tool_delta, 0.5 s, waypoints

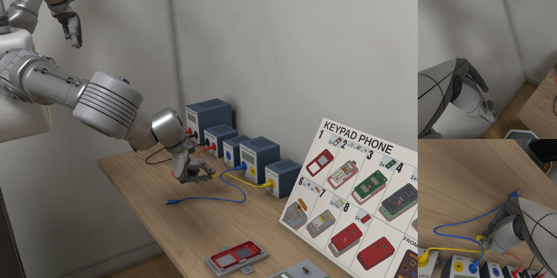R -47 587 1155, 73 50 46, -56 83 0, 0, tips 17 39 135, 18 57 136, 7 48 68, -11 47 60. L -455 238 1480, 8 100 -3, 12 -4 -99, 10, tips 17 -32 122, 18 -69 123, 7 -47 80, -11 -43 71. Base. Camera 670, -3 38 92, 100 8 0

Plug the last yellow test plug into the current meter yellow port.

R499494528514464480500t504529488i505471486m500499500r500499500 L500500500500500500499t500501500i500500500m500500500r500500500 B500500500
